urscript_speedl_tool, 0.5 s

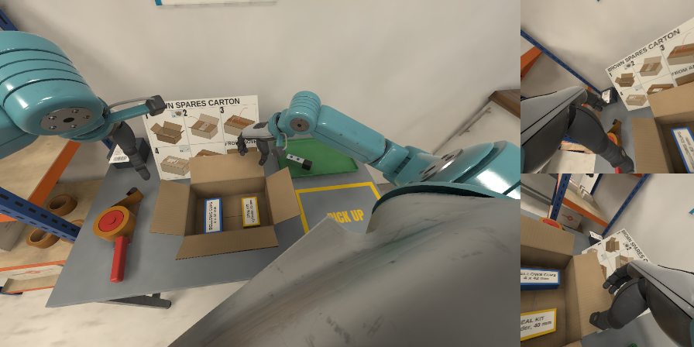R -24 428 393, -11 99 -1, -81 -8 57, 50, tips 15 14 125, 21 79 125, 4 79 125. L -257 290 267, 0 100 0, 60 0 -80, 96, tips 15 12 123, 21 -106 124, 4 -106 125. Base. Head -37 53. Camera 646, 0 79 61, 100 0 0

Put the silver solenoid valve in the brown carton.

speedl(in_tool([-0.159, -0.037, -0.012, 0.05, 0.04, 0.70]), a=5) # right
rq_move(121) # right
set_thumb([0.000, 0.000, 0.000]) # right
set_index([0.000, 0.000, 0.000]) # right
set_middle([0.000, 0.000, 0.000]) # right
speedl(in_tool([0.000, 0.000, 0.000, 0.00, 0.00, 0.00]), a=5) # left
rq_move(0) # left
set_thumb([0.000, 0.000, 0.000]) # left
set_index([0.000, 0.000, 0.000]) # left
set_middle([0.000, 0.000, 0.000]) # left
set_base([0.000, 0.000, 0.000])
set_head([0.00, 0.00])
